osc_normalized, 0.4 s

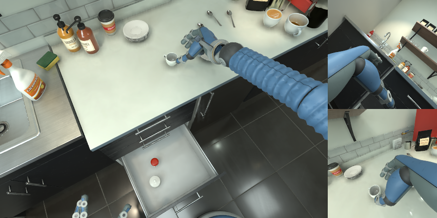R 963 -413 1016, 56 32 -77, 50 -87 0, 84, tips 26 20 198, 42 130 200, 11 130 200, -18 64 106. L 682 273 814, 64 -76 -9, -75 -61 -24, 154, tips 26 17 196, 37 -167 198, 7 -168 200, -22 -169 194. Camera 517 62 1714, 35 -27 -90, -64 -77 -2

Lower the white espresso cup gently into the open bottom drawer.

[0.142, 0.070, -0.232, 0.000, 0.000, 0.000, -0.02, 0.001, 0.006, 0.000, 0.000, -0.015, 0.000, 0.000, -0.015, 0.000, 0.000, -0.004, 0.008, 0.001, 0.000, 0.000, 0.000, 0.000, 0.000, -1.00, 0.000, 0.000, 0.000, 0.000, 0.000, 0.000, 0.000, 0.000, 0.000, 0.000, 0.000, 0.000]
